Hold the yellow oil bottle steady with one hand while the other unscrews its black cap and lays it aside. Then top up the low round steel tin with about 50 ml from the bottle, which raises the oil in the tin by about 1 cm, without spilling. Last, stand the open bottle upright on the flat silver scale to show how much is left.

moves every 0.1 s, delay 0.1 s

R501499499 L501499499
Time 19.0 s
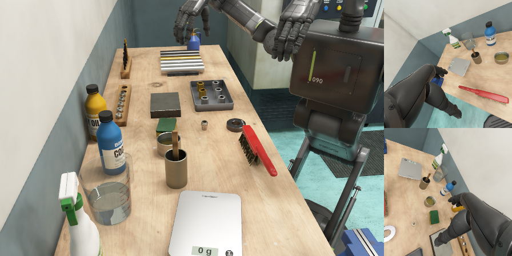C532 R506578508500600500436500423096t515488623i521606624m504606625r487607622l472604602e531562597 L564569451500600500564500577096t515512623i521394624m504394625r487393622l472396602e643535423

R500498501500501500500
R498496505499504500500
R495493511498508501500
R492490518497512501500
R490487524497516502500
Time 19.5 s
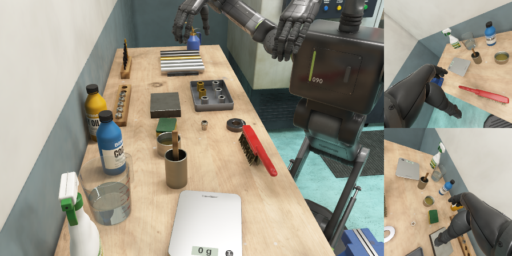C532 R505576510500600498433499426096t515488623i521606624m504606625r487607622l472604602e531564598 L564569451500600500564500577096t515512623i521394624m504394625r487393622l472396602e643535423

R488485528497519502500
R486485529496520502500 L501500499
R486487527496520502500
R485494521494520502500
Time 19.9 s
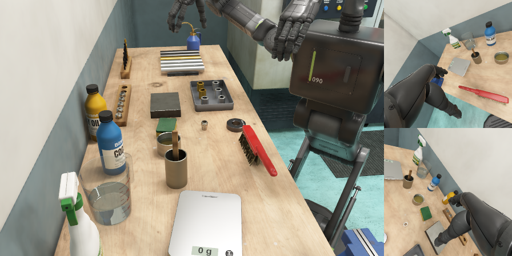C532 R500572520497600494418494444096t515488623i521606624m504606625r487607622l472604602e533568602 L564569451500600500564500577096t515512623i521394624m504394625r487393622l472396602e643535423

R484501513493519503500
R483511503491518504500
R482519494489517505500
R483524488488517505500
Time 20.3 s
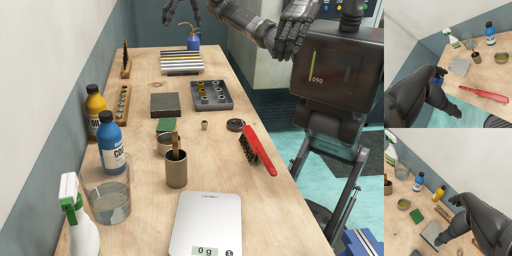C532 R494572526491598485407486467096t515488623i521606624m504606625r487607622l472604602e532574604 L564569451500600500564500577096t515512623i521394624m504394625r487393622l472396602e643535423

R483526485488516505500
R483527485488516505500
R483527486488516505500
R484526486487516506500
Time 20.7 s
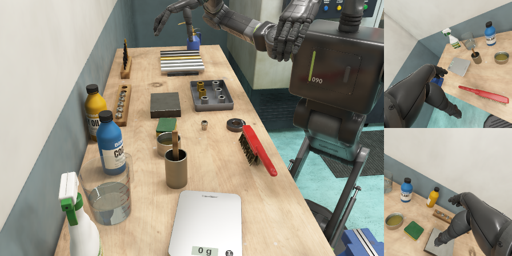C532 R486582521480594473403477491096t515488623i521606624m504606625r487607622l472604602e531582604 L564569451500600500564500577096t515512623i521394624m504394625r487393622l472396602e643535423

R483526485487516506500
R483527485487516505500
R483528484487516505500
R482528485487517505500
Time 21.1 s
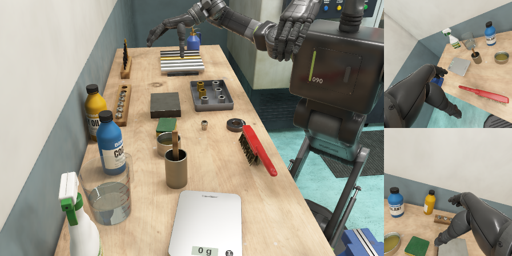C532 R479592516466587463406470516096t515488623i521606624m504606625r487607622l472604602e530582604 L564569451500600500564500577096t515512623i521394624m504394625r487393622l472396602e643535423

R483527485487517505500
R483527485487517505500
R483527484487516506500
R483528484487516506500
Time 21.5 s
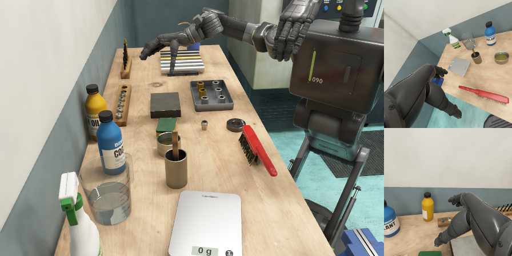C532 R472602511452577458414469541096t515488623i521606624m504606625r487607622l472604602e523587597 L564569451500600500564500577096t515512623i521394624m504394625r487393622l472396602e643535423

R483528484487517506500
R483528484487517505500
R482528484487517505500
R483527485488516505500
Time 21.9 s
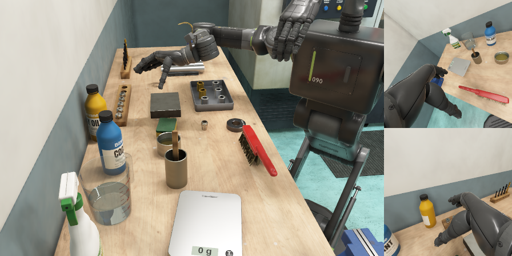C532 R464613505438566458428472563096t515488623i521606624m504606625r487607622l472604602e515600586 L564569451500600500564500577096t515512623i521394624m504394625r487393622l472396602e643535423

R483527485488516506500
R482525485488517505500
R481523486487517505500
R479518487487517504500
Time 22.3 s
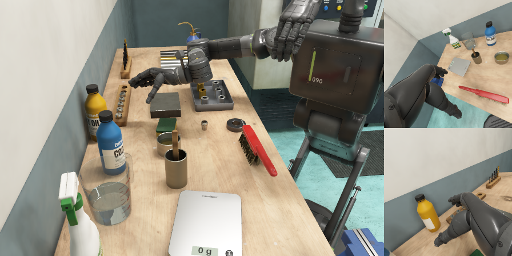C532 R456623499425555463445480581096t515488623i521606624m504606625r487607622l472604602e511614573 L564569451500600500564500577096t515512623i521394624m504394625r487393622l472396602e643535423

R477515489488517504500
R476510491488516503500
R478507492490515503500
R482504494492512502500e503517472
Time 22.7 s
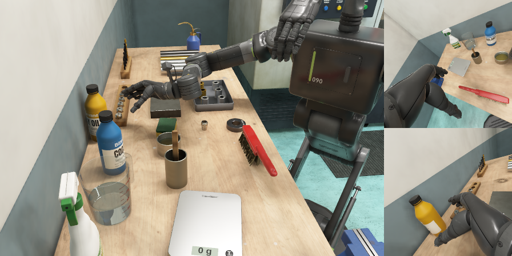C532 R447629496415545472465492593096t515488623i521606624m504606625r487607622l472604602e510623559 L564569451500600500564500577096t515512623i521394624m504394625r487393622l472396602e643535423

R488502496494509502500e504515479
R494502499496505501500e504511488
hold
hold
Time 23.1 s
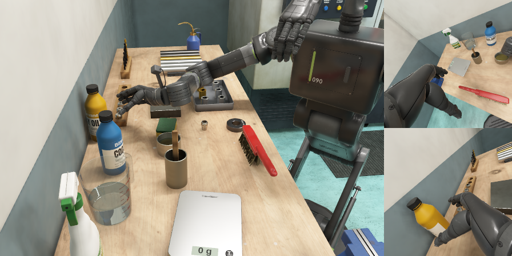C532 R441631494411541480478500598096t515488623i521606624m504606625r487607622l472604602e511628551 L564569451500600500564500577096t515512623i521394624m504394625r487393622l472396602e643535423

hold
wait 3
R502497500
R502496500
hold
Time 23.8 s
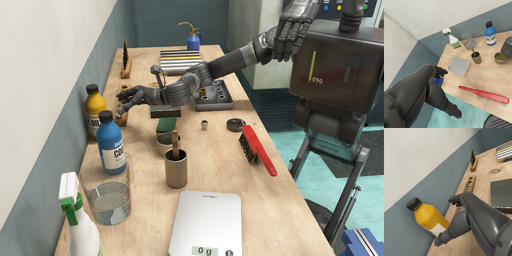C532 R441631494411541480478500598096t515488623i521606624m504606625r487607622l472604602e511629550 L564569451500600500564500577096t515512623i521394624m504394625r487393622l472396602e643535423

hold
hold
R495500498t500502501i500498501m500497500r500497500l500498501e502504496
R486503497t500505502m500498500e504509491
R476506494t500517504i500491503m500495501e506513483
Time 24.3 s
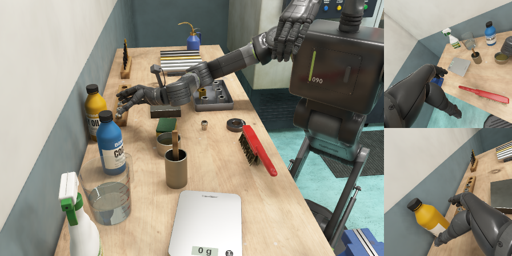C532 R440630494411541480478500598096t515488623i521605624m504606625r487606622l472604603e511629550 L564569451500600500564500577096t515512623i521394624m504394625r487393622l472396602e643535423

R470508494t500504501i500497501m500499500e504510481
R469507493500500501500t500496499i500501500
R470505494
R473503493
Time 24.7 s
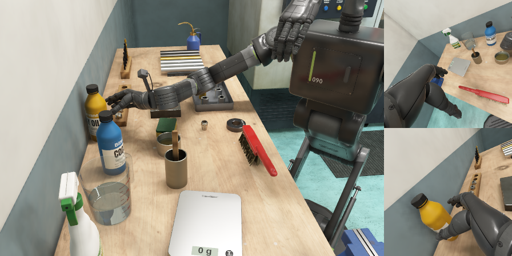C532 R430634492411541480478500598091t515496625i521601626m504603625r488604622l472602603e512632543 L564569451500600500564500577096t515512623i521394624m504394625r487393622l472396602e643535423

R475503494
R480502495
R486501497
R494499498
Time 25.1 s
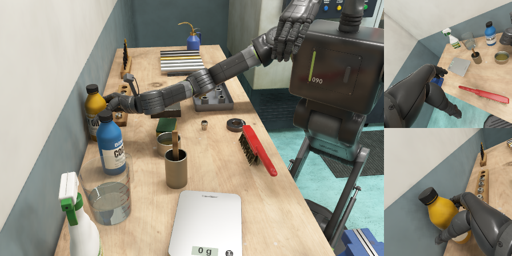C532 R419636490411541480478500598096t515491624i521602626m504603625r488604622l472602603e512630537 L564569451500600500564500577096t515512623i521394624m504394625r487393622l472396602e643535423

R499498499
hold
R501498500
hold
Rt500505500i500502499m500495500r500495500l500499501 Lt500495501i500505501m500506500r500506500l500504502
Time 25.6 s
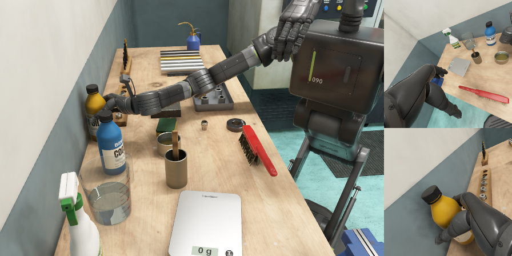C532 R417636489411540480478500598096t515491624i521602626m504603625r488604622l472602603e512630535 L564569451500600500564500577096t515512623i521394624m504394625r487393622l472396602e643535423

Lt500489501i500511501m500511500r500511500l500508504
Rt500505500m500495500r500495500 Lt500489501i500512501m500512500r500512500l500507504
Rt500505500m500495500r500495500l500497502 Lt500488500i500512500m500512500r500512500l500505502
Rt500505500m500495500r500495500l500497502 Lt500494501i500502500m500502500r500506500l501506502
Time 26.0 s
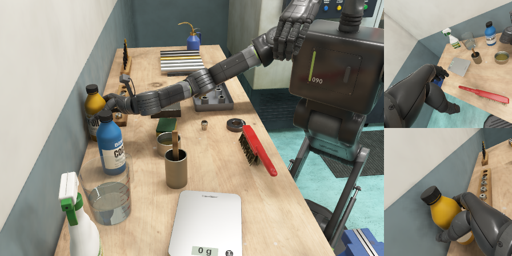C532 R417636489411540480478500598087t515497624i521600626m504598625r488598622l472601604e512630535 L564569451500600500564500577079t515501624i521407626m504406625r488405622l472403606e643535423

Rt500505500m500495500r500495500l500497502 Lt501477500i500511501m500506500r500505500l501506503
Rt500505500m500495500r500495500l500497502 Lt500497500i500502500m500503500
Rt500506500m500495500r500495500l500496502 Lt500486499i500508500m500505500
Rt500505500m500495500r500495500 Lt499508499i500498499m500501500
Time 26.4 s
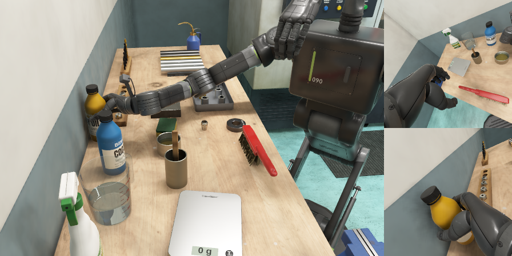C532 R417636489411540480478500598077t515503624i521600626m504591625r488591622l472597606e512630535 L564569451500600500564500577059t516487625i521415626m504412625r488412622l473410609e643535423

Rt500505500m500495500r500495500l501495502
Rt500505500m500495500r500495500
Rt500499500m500495500r499500500l500495501 Lt500504500i500498500
Rt500508500i500499500m500498500r500503500l500501500 Li500499500
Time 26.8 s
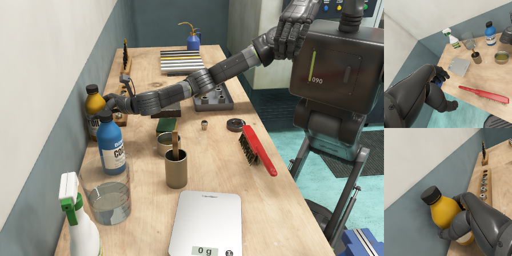C532 R417636489411540480478500598070t515507624i521600626m504586625r487587622l473591609e512630535 L564569451500600500564500577064t515493624i521413625m504413625r488412622l473410609e643535423

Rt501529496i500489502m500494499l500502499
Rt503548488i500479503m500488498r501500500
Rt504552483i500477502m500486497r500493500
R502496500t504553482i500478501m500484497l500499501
